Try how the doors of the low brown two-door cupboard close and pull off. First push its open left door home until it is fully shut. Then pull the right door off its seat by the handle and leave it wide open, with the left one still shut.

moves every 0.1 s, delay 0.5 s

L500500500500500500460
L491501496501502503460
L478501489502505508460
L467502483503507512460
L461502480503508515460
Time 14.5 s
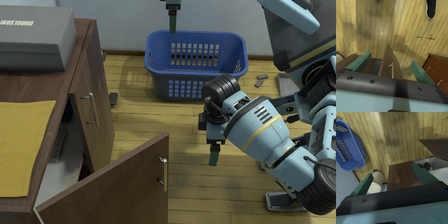C548 R505686520500600501494501400110e548650580 L531711405500600500496500400110e584675353

L458502479504509516460
L458501479504509517460
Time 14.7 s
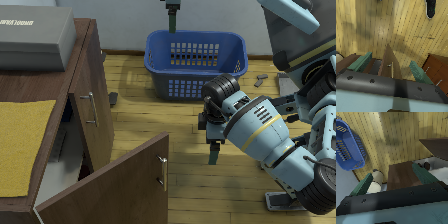C548 R505686520500600501494501400110e548650580 L531711405499600500495500400097e584675353

L458501479504509517467
L457501479504509517500
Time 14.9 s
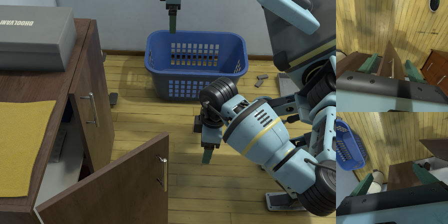C548 R505686520500600501494501400110e548650580 L525711402492600502491501400069e585676353

L459501481503509517500
L462502484503509517500
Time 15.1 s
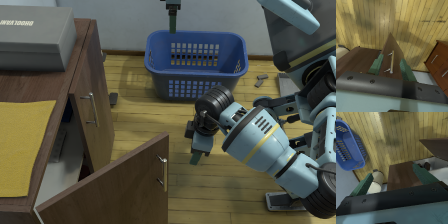C548 R505686520500600501494501400110e548650580 L516712398482598505484502401040e587677352

L465508492503507514500e497502500
L467517501502504509500e487499504
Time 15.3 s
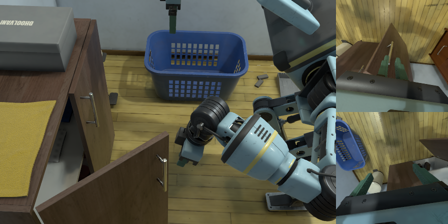C548 R505686520500600501494501400110e548650580 L507712393470595510477503403011e588678351

L471518512501502504500
L477514520501501502500
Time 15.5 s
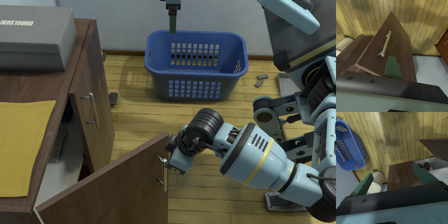C548 R505686520500600501494501400110e548650580 L498713389460591515470503405000e589679351

L479507526502498504500
L477503530502495507500
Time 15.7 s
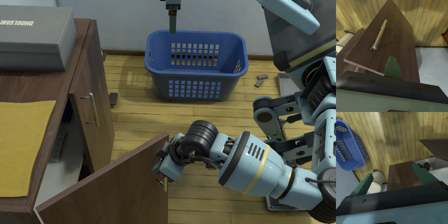C548 R505686520500600501494501400110e548650580 L491713386451585520464501407000e589681351

L470502535503494509500
L464502537504493511500
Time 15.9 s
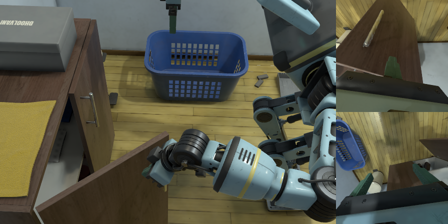C548 R505686520500600501494501400110e548650580 L484717387448582522461500408000e586680352

L460501535505491513500
L458500532504491513500e468503521
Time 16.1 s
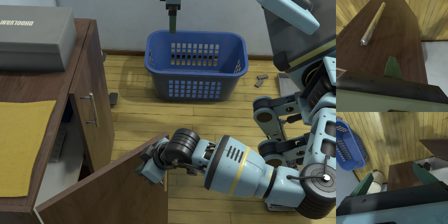C548 R505686520500600501494501400110e548650580 L478720392446581522462500407000e580680354

L455500528504491513500e469503523
L454500524503491514500
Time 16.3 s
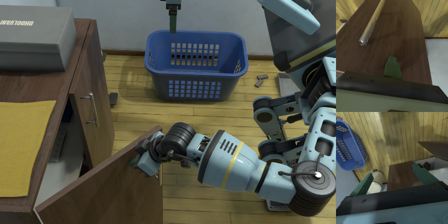C548 R505685520500600501494501400110e548650580 L474720398441578521465499406000e578680355

L458501518502492512500
L463501513502493510500
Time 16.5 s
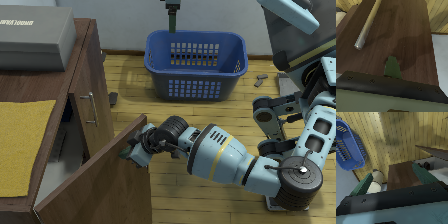C548 R505686520500600501494501400110e548650580 L465721406434572520470500405000e572681359

L468500508501494509500
L473500505501495508500
